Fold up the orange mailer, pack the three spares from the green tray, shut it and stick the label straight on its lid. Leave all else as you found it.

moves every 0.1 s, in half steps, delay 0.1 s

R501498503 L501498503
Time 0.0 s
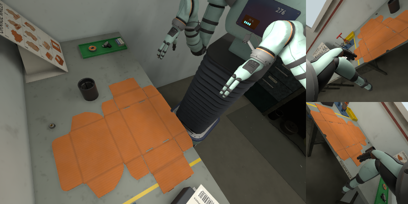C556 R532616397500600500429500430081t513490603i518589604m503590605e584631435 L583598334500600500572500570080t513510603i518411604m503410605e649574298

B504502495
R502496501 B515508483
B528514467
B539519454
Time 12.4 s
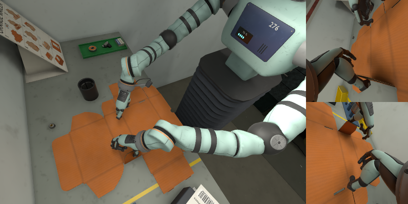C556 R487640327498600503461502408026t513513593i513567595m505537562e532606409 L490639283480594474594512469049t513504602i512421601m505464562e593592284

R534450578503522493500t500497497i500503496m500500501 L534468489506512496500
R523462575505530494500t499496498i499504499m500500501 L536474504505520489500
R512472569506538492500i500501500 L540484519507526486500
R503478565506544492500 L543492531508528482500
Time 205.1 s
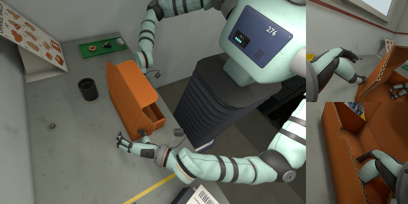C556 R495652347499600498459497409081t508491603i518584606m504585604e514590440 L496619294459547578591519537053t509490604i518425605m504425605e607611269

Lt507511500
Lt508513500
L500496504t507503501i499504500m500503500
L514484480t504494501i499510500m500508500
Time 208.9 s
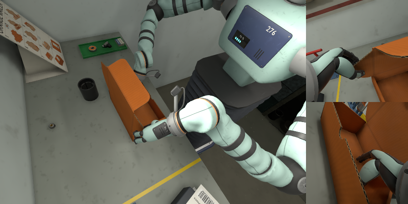C556 R495652347499600498460497409081t508491603i518584606m505585604e514590440 L505610292466587536576503564017t513475605i518444605m504446605e601598261

Lt500495500i500504500m500505500
Lt500495500i500504500m500505500
Lt500495500i500504500m500506500
Lt500495500i500504500m500506500
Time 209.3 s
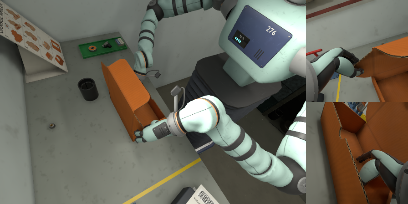C556 R495652347499600498460497409081t508491603i518584606m505585604e514590440 L505610292466587536576503564007t513470605i518449605m504452606e601598261

Lt500495500i500505500
Lt500500499i500505500m500501499
Lt500500499i500505500m500500499
Lt501488496i499505498m500506497
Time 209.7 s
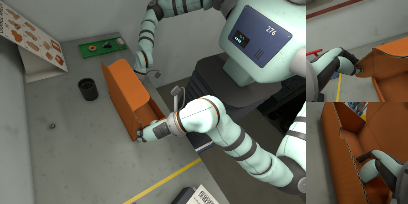C556 R495652347499600498460497409081t508491603i518584606m505585604e514590440 L505610292466587536576503564001t513468605i518454605m503455607e601598261

Lt503471487i498514492m501511494
Lt506459475i498522485m501515491
Lt507458471i498525483m501517490
Lt506460472i498525484
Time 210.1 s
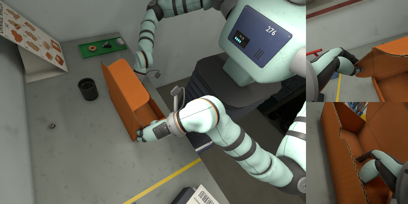C556 R495652347499600498460497409081t508491603i518584606m505585604e514590440 L505610292466587536576503564000t513465604i518456605m505456606e601598261

hold
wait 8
L500498500503498499500
L497496501506482496500
L495494502510464493500
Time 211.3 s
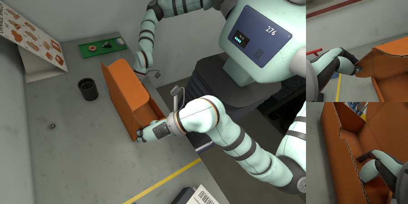C556 R495652347499600498460497409081t508491603i518584606m505585604e514590440 L505610292466587536575502566000t513465604i517456604m503456606e600598261

L498492508507456494500
L502492514504454495500
L506494520502454496500
L506492525500454500500
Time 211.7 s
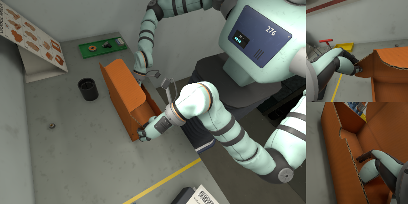C556 R495652347499600498460497409081t508491603i518584606m505585604e514590440 L504609294458586528549495587000t511465604i517456604m503455606e594601267

L504492529500454500500
L503494528500458500500e468542593
L500496518500474500500
L500496509
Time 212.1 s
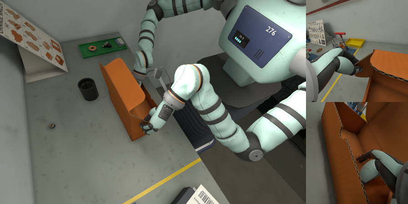C556 R495651347498600497459497409081t508491603i518584606m504585604e514590440 L506609298452586514520495598000t511465604i517456604m503455606e587608282

hold
L499496502500500500500
L500498500i498524485m501519489
hold
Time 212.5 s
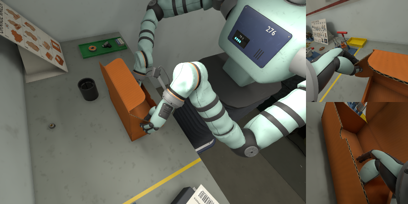C556 R495651347498600497459497409081t508491603i517584606m504585604e514590440 L506609298452587513517495598000t511465604i517456604m503455606e586609286

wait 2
Lt507465478i498521488m501517490
Lt503484494i499509496m500507497
Lt500501500i500499500m501500500
Lm501499500
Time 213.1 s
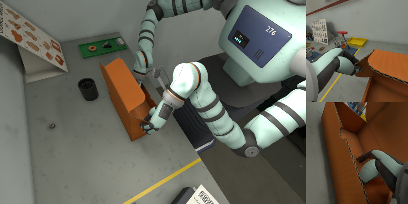C556 R495652347499600498459497409081t508491603i517584606m504585604e514590440 L506609298452587513517495598000t512465604i518456605m503455606e587609285

Lt500501500i500499500m500499500
L498496504t500502499i500499499m500499499
Lt500505500i500497500m500496499
Lt501510500i500489500m500490498
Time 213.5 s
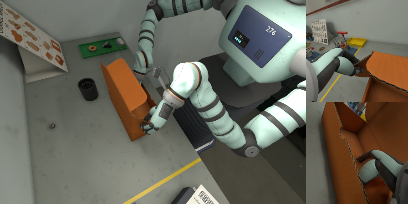C556 R495652347499600498459497409081t508491603i517584606m504585604e514590440 L506609298451586513517495598002t512467604i518453605m504451607e587609286

Lt501514500i500481499m500485497
Li500486500m500487497
Li500495500
Li500502501m500499500
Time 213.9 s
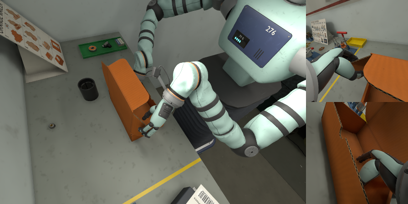C556 R495652347499600498459497409081t508491603i517584606m504585604e514590440 L506609298451586513518495598030t512479604i518437605m504436604e586609286

Lm500504501
L503500508
L506500516500498500500m500505501
L507500519
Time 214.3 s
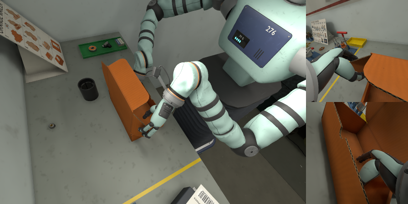C556 R495652347499600498459497409081t508491603i517584606m504585604e514590440 L506609299451586513518495598032t512482604i518439605m504436605e587610286

L506500520m499504500
L502500523m499504500
L499498526
L496498527m500504499
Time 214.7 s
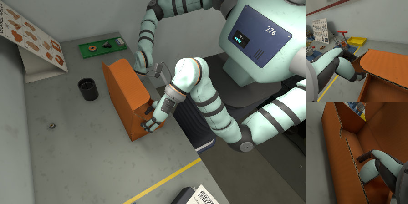C556 R495652347499600498459497409081t508491603i517584606m504585604e514590440 L507609303451586513517495598032t512482604i518438606m503437606e586612291

L492498527m501504499
L489498528i500503500e487494514
L490498526i500504499
L487500523500500500500i500505499m500499500
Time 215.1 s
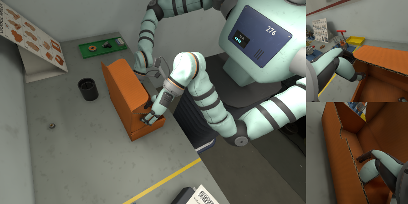C556 R495652347499600498459497409081t508491603i517584606m504585604e514590440 L506609308451586512516495599031t512482604i518436606m503441605e584612295

L484500519i500506499m500498500
L489498515m500498500
Li500506499
Li500506499m500499500
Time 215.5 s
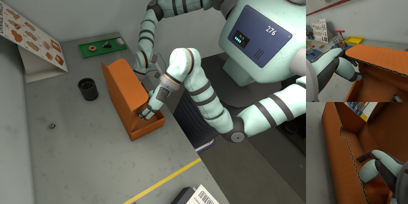C556 R495652347499600498459497409081t508491603i517584606m504585604e514590440 L504609312451586512516495599031t512482604i517436605m504440605e582611297

L500500500i500506499
L508500484500506500500
L517498464500512500500
L520490457500514500500i501502500e524496443
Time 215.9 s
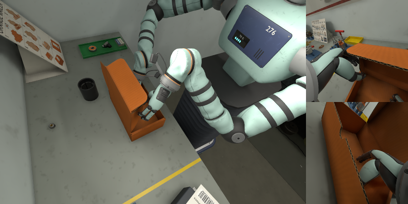C556 R495652347499600498459497409081t508491603i517584606m504585604e514590440 L505609311451586513518495598029t512482604i517441605m504439605e583611296

L519480458500516500500e522496453
L517468464500518500500i501499500e517502477
L514456469500518500500i500497500
L512448470500518500500i500497501
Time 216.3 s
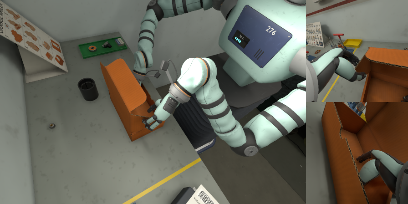C556 R495652347499600498459497409081t508491603i517584606m504585604e514590440 L509605302453586519530495595029t512482604i518443605m504439605e588611286

L511448472500518500500i499497501
L508466484500512500500
L503486495
hold
